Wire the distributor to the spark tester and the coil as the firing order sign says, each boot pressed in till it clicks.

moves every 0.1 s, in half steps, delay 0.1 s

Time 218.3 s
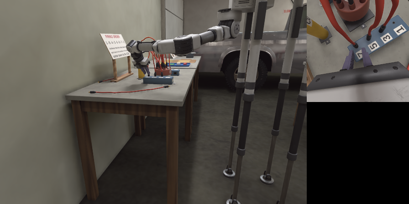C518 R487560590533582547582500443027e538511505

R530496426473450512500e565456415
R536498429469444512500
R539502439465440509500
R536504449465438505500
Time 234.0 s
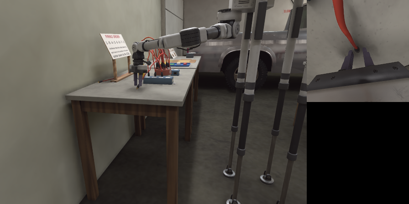C518 R473574551494600492579500439028e543502496

R502504502
R502502500
hold
R500500500500500500472
hold
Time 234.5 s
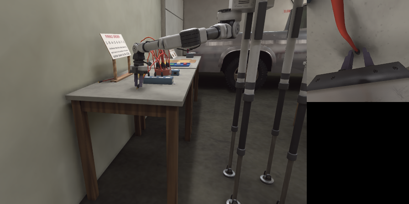C518 R474575551494599492579500438028e543503496

hold
hold
hold
hold
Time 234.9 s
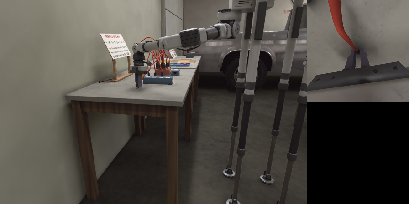C518 R474574551494599492579500438014e543503496

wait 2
R500496500
R500492500
R506482502502498498500
R513472507504496496500
R531462516511492491500
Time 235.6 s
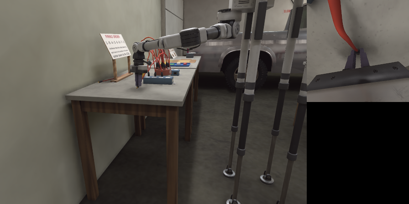C518 R474573551495600492579499439014e543502496

R548456524519488487500
R572458534527480482500e530508470
R589460541534474481500e543518461
R605464546538466479500e558534454
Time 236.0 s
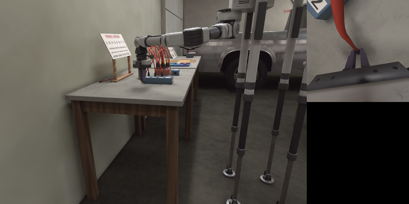C518 R483565556502600504584500446014e547502492

R615466549542462479500e574552450
R614468553544460481500e586560451
R608472557545462485500e592564457
R595478566543464487500
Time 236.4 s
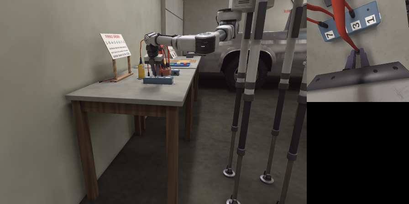C518 R505557566510594533595500469014e561511482

R581484573541468491500
R559492573535476495500
R541500563526482496500e538552505
R524508548516488497500
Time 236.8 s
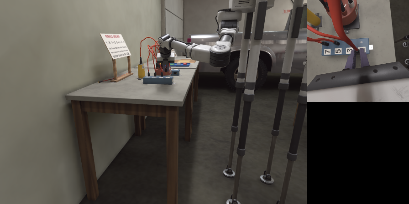C518 R521554579505581559600500490014e576525479

R514512531510492499500
R505512514
R502510504
R500506500
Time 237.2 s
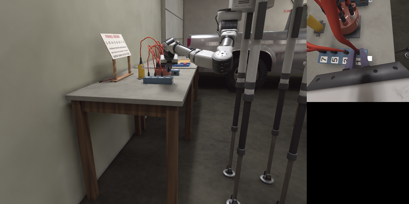C518 R525556587502575566600499497014e579531480

hold
hold
hold
R502506502
R502512504500500502500
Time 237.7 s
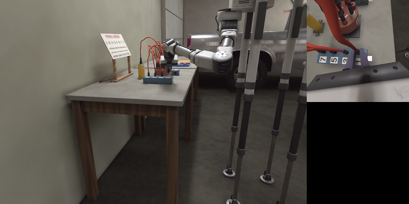C518 R525556587503575566600500497014e580531480

R502516504
R502516502
R502516502
R500514502
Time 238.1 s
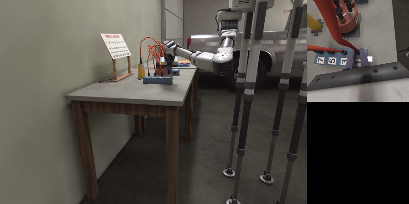C518 R525559587502575566600500497014e580532480

R500516500
R500518500
R500516500
hold
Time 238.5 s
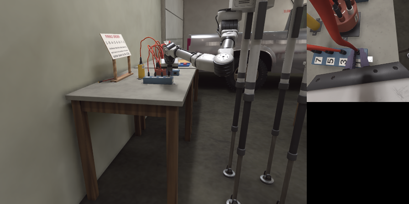C518 R525562587502575566600501497014e582534481

hold
R500520500
R500528502496500500500
R500534502
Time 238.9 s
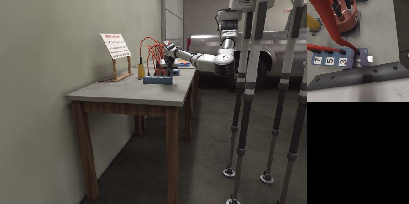C518 R525562587501574567600501497014e582534481

R500536504492500497500
R500532504
R500528502
R500518502494502498500
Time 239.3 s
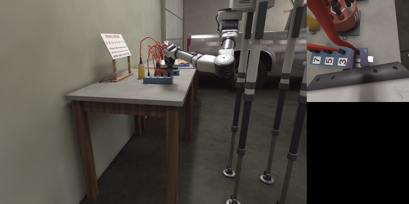C518 R525563587501574567600501497014e582535481

R500506500496502498500
R500502500
R500498500498500500500
hold
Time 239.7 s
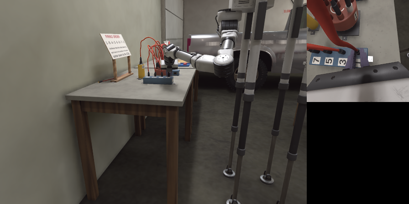C518 R525563588502575566600500496014e582535481

R500498500500500500500
hold
hold
R500498498500500500510
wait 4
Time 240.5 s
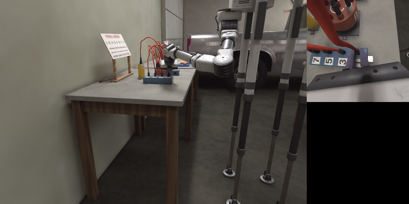C518 R525563588502575566600500496019e582535481

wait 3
R500498498
R501496492
R499490482
R496484474500498500520e513484487
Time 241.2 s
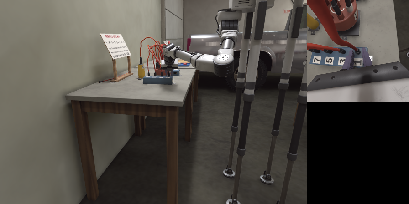C518 R525563587502575566600500496024e582534481

R491470463498494500500
R486456453496490500500
R476436446492484499500
R466420443490478499500
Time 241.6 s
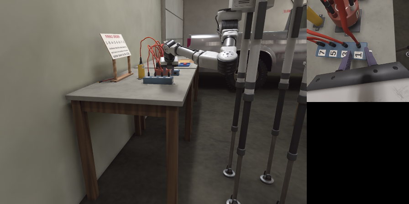C518 R523557580500576565600500500044e585530478

R458404445486472499500e484422475
R452396446484466499500e478410476
R450392450484464497500e471398482
R449394458484462495500
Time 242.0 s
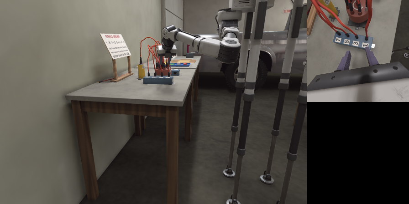C518 R516539568489582556598500519044e583516473

R446396474483456493500
R440400493483450493500
R436404519483444491500e425364538
R433408539483440489500e417356558
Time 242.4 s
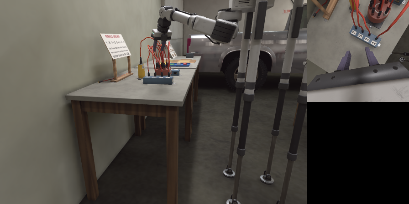C518 R505518562478589541588500547044e573494473

R434414553483438487500e412364579
R437424555485440485500e419384590
R448438550489448487500e435410585
R459450539493460489500e448448570
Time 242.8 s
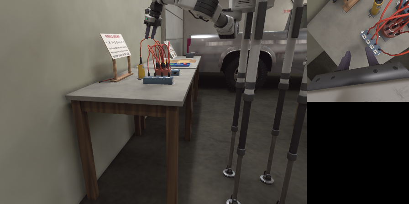C518 R493502570474594522565500576044e556467488

R474468524496474494500e460486547
R485484513498484496500e474506526
hold
R498498502
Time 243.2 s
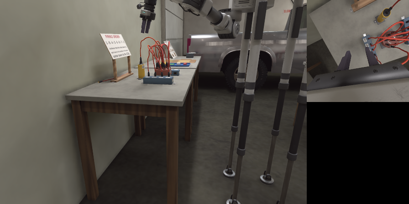C518 R485493577477597511543500590044e548461499

hold
hold
R500502500
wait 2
R500502498
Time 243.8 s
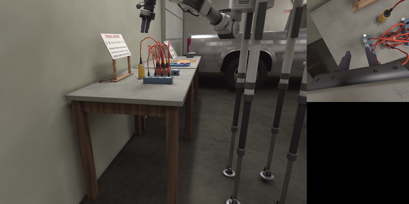C518 R485493577477597510542500591044e547461499

hold
hold
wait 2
B502497500
B504492500
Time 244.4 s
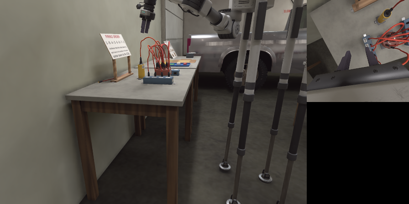C518 R485493577477597511542500591044e547461499

B506487500
B508483500
R500500502 B510480500
B511476500
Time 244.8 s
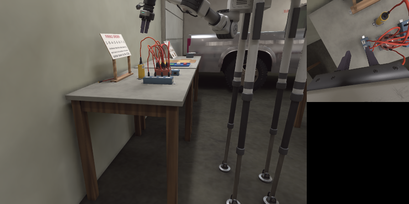C518 R484493583477597511542500591044e546461504

B513472500
B514468500
B516465500
B517463500
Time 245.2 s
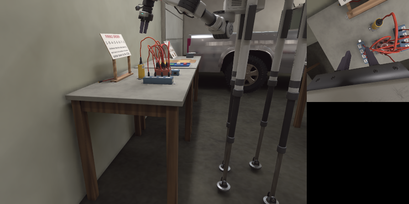C518 R482493595477597511542500591044e544461515

B519460501
B520458501
B521456500
B521454500
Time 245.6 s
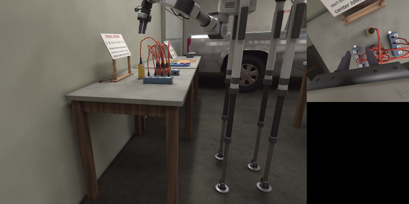C518 R478493613477597510542500591044e541461533

B521453500
B522453500
B522453500
B522452500
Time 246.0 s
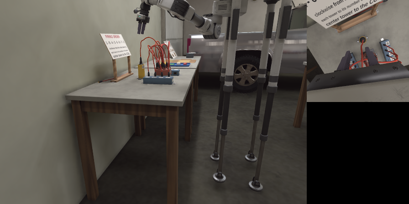C518 R475493634477597510542500591044e538461553

B522452500
B522453500
B521455500
B520457501
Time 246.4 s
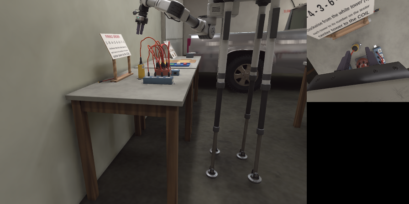C518 R471493654477597510542500591044e534461574

B519459500
B518461500
B517463500
B516466501
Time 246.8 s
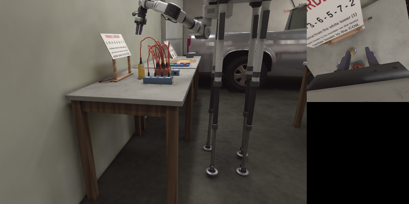C518 R468493672477597510542500591044e531461592

B514470500
B512474500
B510477500
B509481500
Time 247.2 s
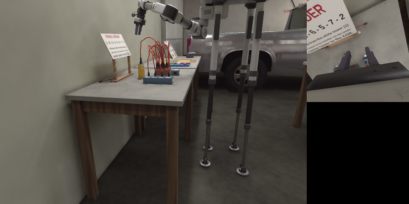C518 R466493685477597510542500591044e528461606

B507485500
B505489500
B503493500
hold
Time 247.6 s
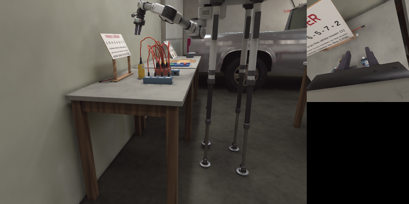C518 R464493691477597510542500591044e527461613

hold
hold
R500504502500496498500
R497510508500490498500
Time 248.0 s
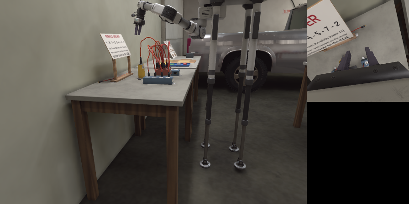C518 R464493691477597510542500591044e527461614

R493522517498480494500
R488534525497468492500
R483554535497454490500
R479570542499442488500e462502553
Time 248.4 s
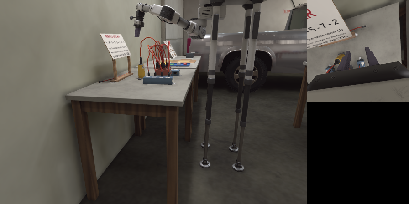C518 R463498695480598505526500597044e524461617

R474588546501432486500e457510559
R470598546501428488500
R468608544501426490500
R467612542503424492500
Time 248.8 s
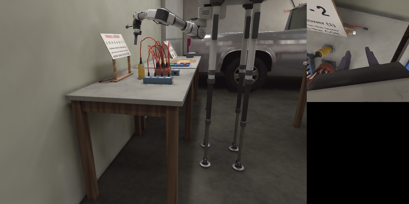C518 R457517704488599497479500598044e515463629

R463616535504424494500e462550553
R461618531504424496500e466552553
R460618527502426498500e470558552
R460618523500428500500e474560552
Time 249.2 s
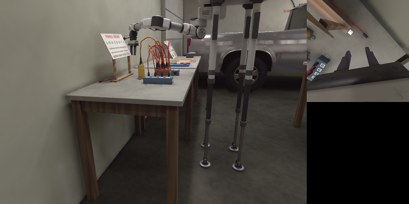C518 R450540711495600495432500574044e507473640

R461612515500436502500
R467600509500448504500
R475580506500462504500
R484558505498476502500
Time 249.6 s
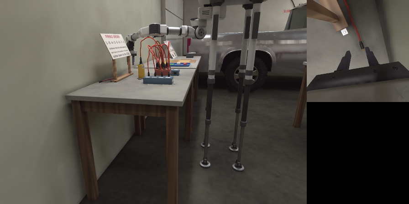C518 R443562714497600492408500540044e502486650

R492534503500488500500
R498518502500496500500
R498506500
hold
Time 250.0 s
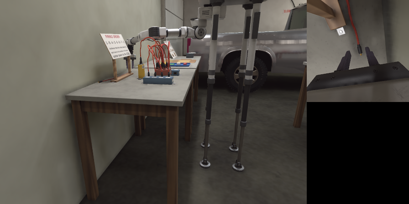C518 R441569715497600491405500532044e501491654

hold
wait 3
R500498500
hold
hold
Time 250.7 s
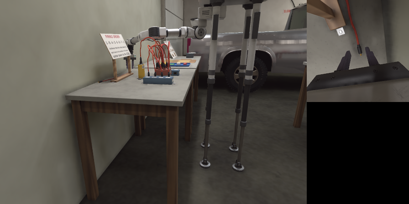C518 R441569715497600491405500533044e501491654

hold
R500504502500498502484e498494506
R500512506
R499524510498500502500
R499532512
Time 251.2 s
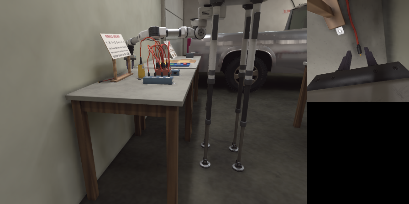C518 R441570716496600491405499532032e501491654

R499534510498500500500
R500530506
R500522502
R500514500
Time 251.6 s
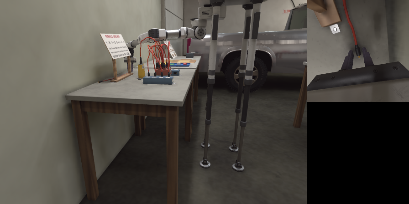C518 R441576717496599490405500532028e501495657

R500506500
hold
R500500500500500500472
hold
hold
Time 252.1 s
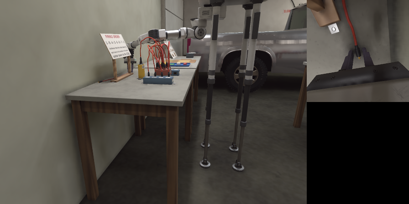C518 R441578717496599490405500532028e501496658

hold
hold
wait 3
R500496500
R500492500
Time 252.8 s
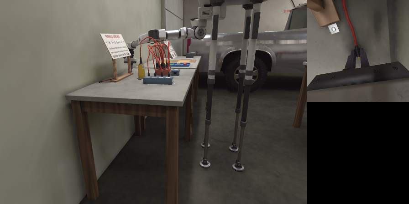C518 R441578717496599490405500532014e501496658

R502484506
R505476514500498500500
R509472533500494500500e496482522
R514472551500490500500e495482536
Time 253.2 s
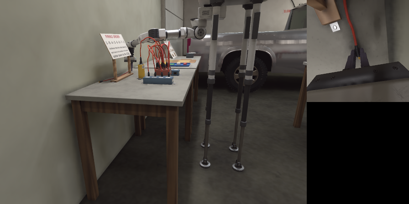C518 R441575718496599490405500531014e501494658

R520478576500484500500e496488556
R525486596500480500500e496498574
R529492613500478500500e501504592
R531498621500476500500e506512603
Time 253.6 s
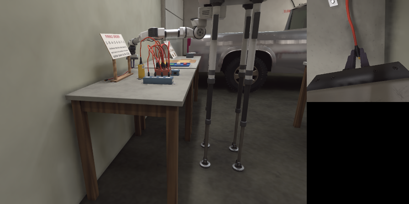C518 R446570735498599489402500520014e500492668

R529502619500476500500e514512605
R527508610502478500500
R523514592502482502500
R519524570500486502500
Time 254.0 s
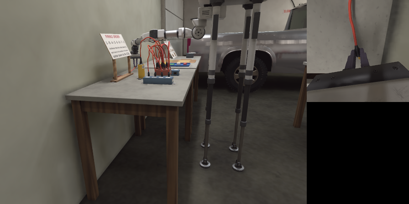C518 R451571758500599490400500504014e502495690

R511526545500492500500
R506526525500496500500
R501520510
R502514502
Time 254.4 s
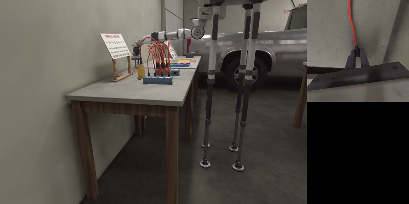C518 R453576767500599489400500498014e506499701

hold
hold
hold
R500500500500500500520
hold
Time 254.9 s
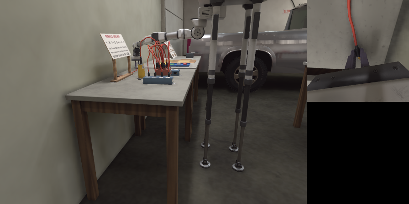C518 R453577767500599489400499499014e506500701

hold
hold
hold
hold
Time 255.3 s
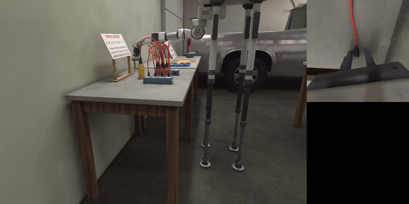C518 R453577767499599489400499499034e506500701

hold
hold
R500496500500500500510
R500492500
R498484498
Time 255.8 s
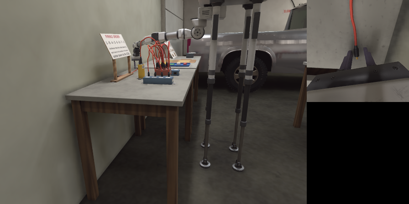C518 R453577767499599489400499499034e506500701

R497476492502500500500
R493466481506504498500e487472461
R488462469508506499500
R483462457512508499500
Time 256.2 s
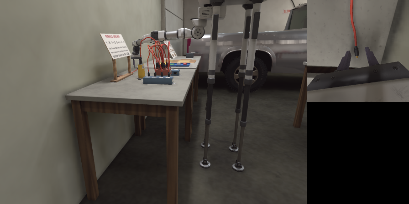C518 R452571764500600492400500500044e504497698

R482470450514510499500
R480474450512510499500
R483482459510508499500
R490490473508506501500
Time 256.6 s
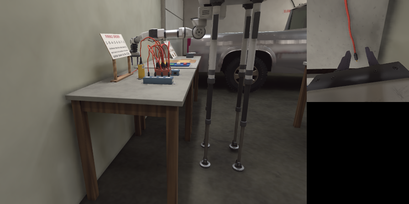C518 R449565755500600500400500507044e501493683

R493496483
R498498494502502500500
hold
R500500500
